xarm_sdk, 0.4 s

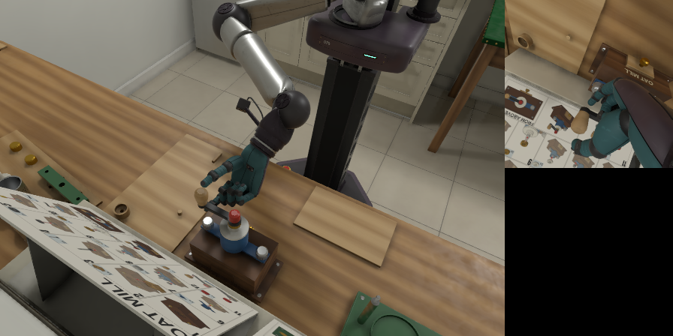R 680 -41 179, 96 -27 0, 0 0 -100, 41, tips 15 8 124, 15 84 125, 6 44 74, -10 41 64, -22 39 58. Base. Camera 1005 242 730, -58 -33 -74, -52 85 3
arm.set_servo_cartesian([680.0, -41.1, 179.0, -90.1, 0.0, -105.4])
arm.set_gripper_position(365)
arm.move_thumb(15.5, 7.9, 124.4)
arm.move_index(15.2, 84.5, 125.3)
arm.move_middle(6.4, 43.7, 73.5)
arm.move_ring(-9.9, 40.6, 64.3)
arm.move_little(-21.6, 39.4, 58.2)
base.move(0.0, 0.0, 0.0)

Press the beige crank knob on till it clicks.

arm.set_servo_cartesian([644.8, -32.0, 178.9, -90.1, -0.1, -105.5])
arm.set_gripper_position(354)
arm.move_thumb(15.1, 8.8, 124.3)
arm.move_index(14.9, 84.9, 125.3)
arm.move_middle(6.4, 43.8, 73.7)
arm.move_ring(-9.9, 40.5, 65.5)
arm.move_little(-21.3, 39.2, 59.1)
